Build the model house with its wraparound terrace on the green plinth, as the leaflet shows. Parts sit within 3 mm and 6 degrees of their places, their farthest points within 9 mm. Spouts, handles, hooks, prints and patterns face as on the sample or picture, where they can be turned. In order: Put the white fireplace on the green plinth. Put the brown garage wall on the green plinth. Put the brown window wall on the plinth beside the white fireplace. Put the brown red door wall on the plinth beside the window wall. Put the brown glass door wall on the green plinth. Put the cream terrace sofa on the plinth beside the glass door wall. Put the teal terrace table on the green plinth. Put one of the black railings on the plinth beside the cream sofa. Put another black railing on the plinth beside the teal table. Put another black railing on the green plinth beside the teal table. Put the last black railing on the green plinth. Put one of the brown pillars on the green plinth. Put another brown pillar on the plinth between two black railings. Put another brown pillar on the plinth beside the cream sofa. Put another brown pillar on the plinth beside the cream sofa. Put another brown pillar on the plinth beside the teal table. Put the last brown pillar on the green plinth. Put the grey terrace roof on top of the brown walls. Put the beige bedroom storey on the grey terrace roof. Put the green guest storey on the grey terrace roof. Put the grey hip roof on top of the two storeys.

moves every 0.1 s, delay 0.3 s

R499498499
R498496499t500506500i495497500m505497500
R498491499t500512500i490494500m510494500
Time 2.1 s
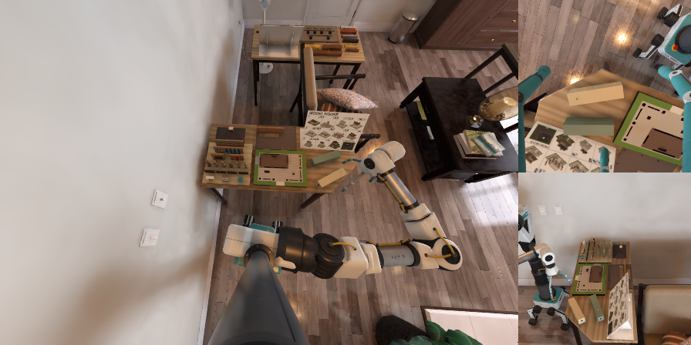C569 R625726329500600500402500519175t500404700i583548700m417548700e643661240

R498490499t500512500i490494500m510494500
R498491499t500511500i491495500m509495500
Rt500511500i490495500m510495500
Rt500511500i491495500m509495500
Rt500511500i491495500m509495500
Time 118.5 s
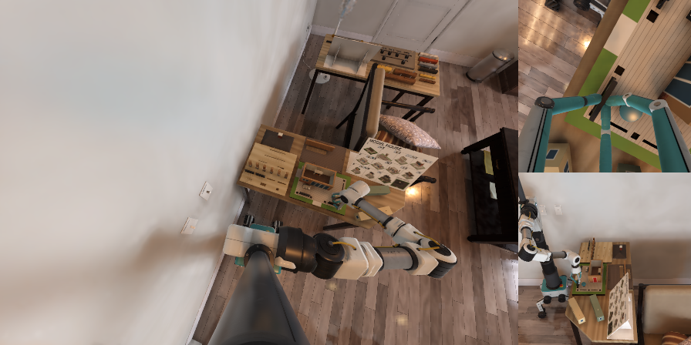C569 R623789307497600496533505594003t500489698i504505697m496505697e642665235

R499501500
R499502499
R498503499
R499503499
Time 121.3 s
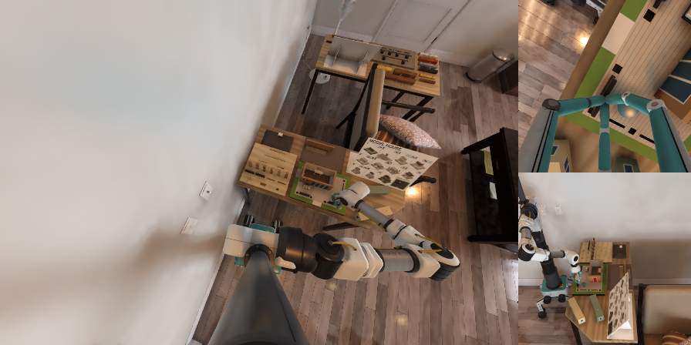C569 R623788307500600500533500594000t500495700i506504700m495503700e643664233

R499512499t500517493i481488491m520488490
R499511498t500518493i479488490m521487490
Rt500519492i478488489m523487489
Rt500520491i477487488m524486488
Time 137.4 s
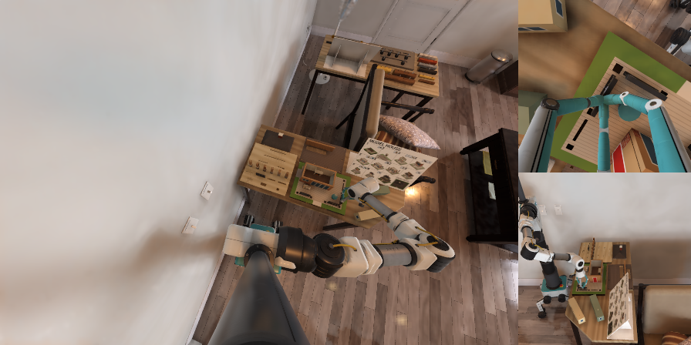C569 R640791316500600501406500533000t500495699i504501698m497501698e644665240

R499488500
R497475501
R493463503500502500500i461478476m538479477
R479460506500506500500t500520490i473485484m526485485
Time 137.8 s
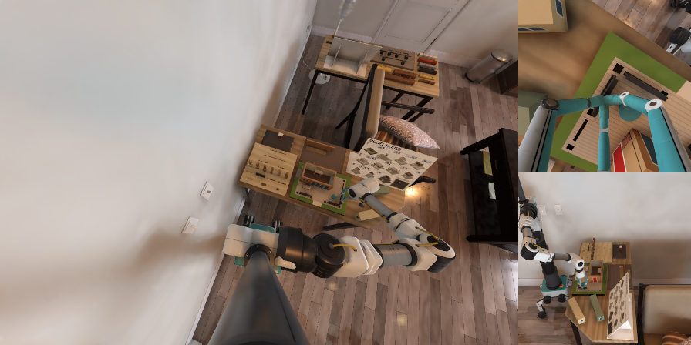C569 R639790315500600500406500533000t500496698i503502698m497502698e643665239

R464464510500511500500t500499498i496498496m503498496
R448474516500516500500t500485501i513508501m487507501
R437482520500520500500t500484502i515509502m486509502
R431490522500522500500e498510532
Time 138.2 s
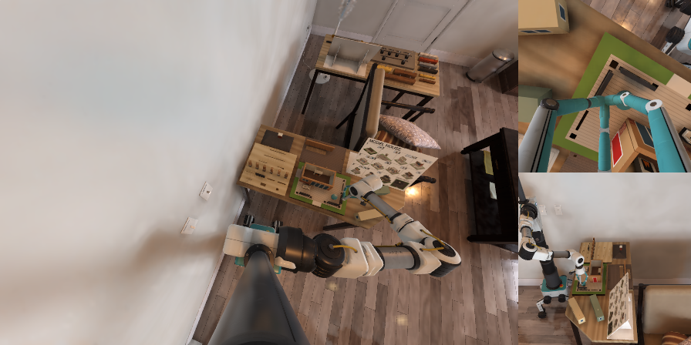C569 R634780317500600500407499537000t500494697i504502698m496502698e643662237

R428495523499523500500
R427498523500523500500i501501500
R427500523500523500500
R427502522500523500500
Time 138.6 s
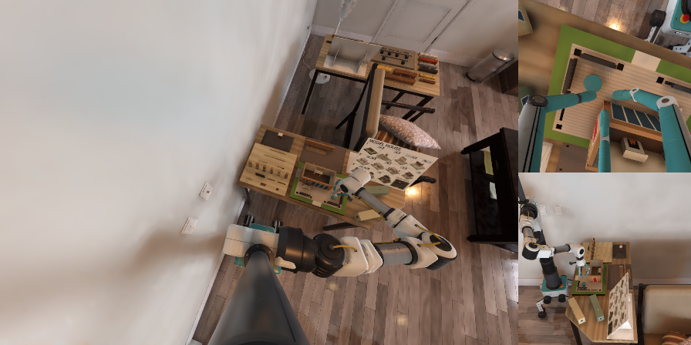C569 R615775323500600500418500557029t500479699i518511700m482510700e642664244

R427502522500523500500
R427503522500523500500e483520551
R427503523500523500500
R427503523500524500500
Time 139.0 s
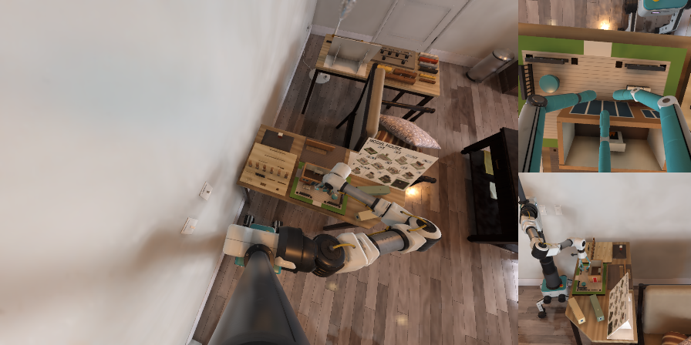C569 R593776330500600500434500575030t500479699i518511700m482511700e639670259

R427502523500524500500
R427502523500524501500
R426502522501523500500e465523550
R427502522501523500500
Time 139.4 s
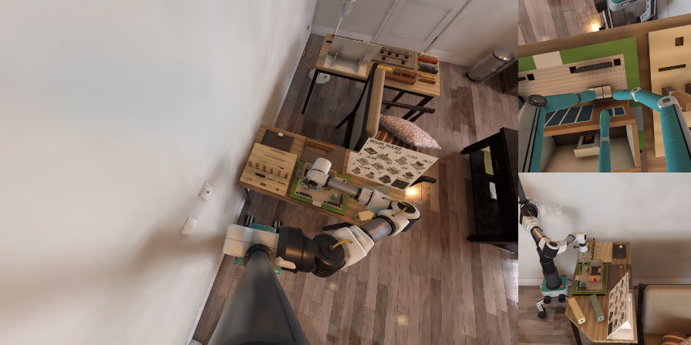C569 R571777337500600500454501589030t500479699i518511700m482511700e632677276

R427502523501523500500
R427502523501523500500
R427503523500523500500
R427504522500523500500e448521540
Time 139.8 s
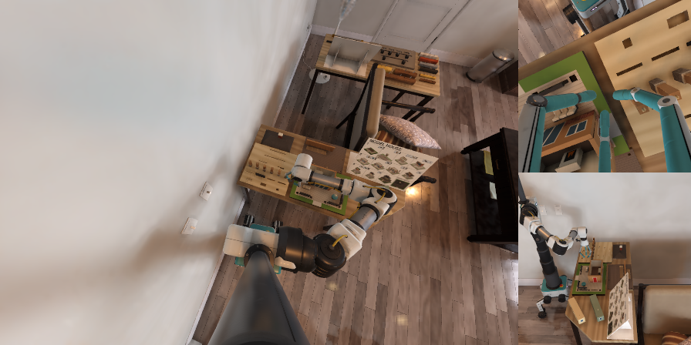C569 R549778344500600500477500597030t500479699i518511700m482511700e620685292

R429504522500523500500e446519537
R430505522501522501500e445517533
R433507521501521500500
R436511519501520500500
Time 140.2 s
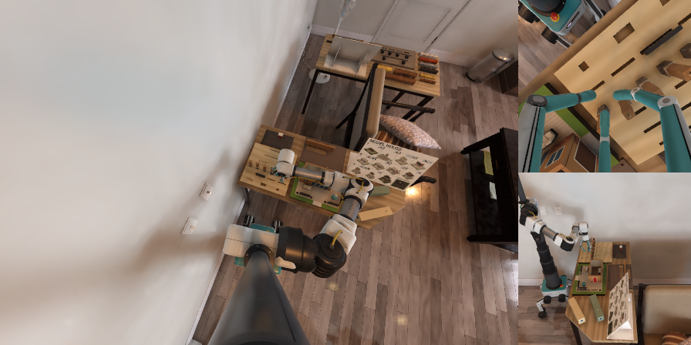C569 R527779351500600499502501600030t500479699i518511700m482511700e604692305

R441516517501519500500
R453520514501515500500
R466522510501511501500
R481517505
